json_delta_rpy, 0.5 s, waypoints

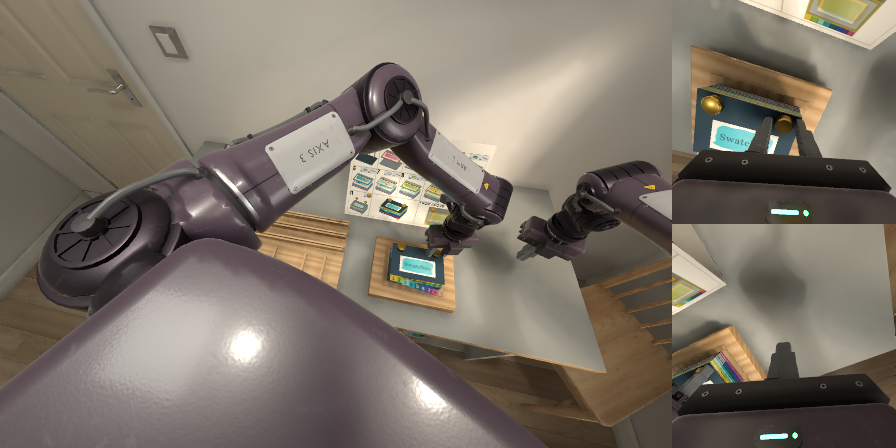R 627 -176 161, 0 0 -100, 12 -99 0, 0. L 530 2 105, 0 0 -100, 62 -78 0, 33. Base. Head 39 58. Camera 112 41 752, 41 33 -85, 62 -78 0

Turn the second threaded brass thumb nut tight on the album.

{"right": {"position": {"x": 0.1, "y": 0.1, "z": -0.3}, "rotation": {"roll": -0.1, "pitch": 0.0, "yaw": 0.0}}, "left": {"position": {"x": 1.3, "y": 0.2, "z": 0.4}, "rotation": {"roll": 0.0, "pitch": -0.4, "yaw": 64.6}}}
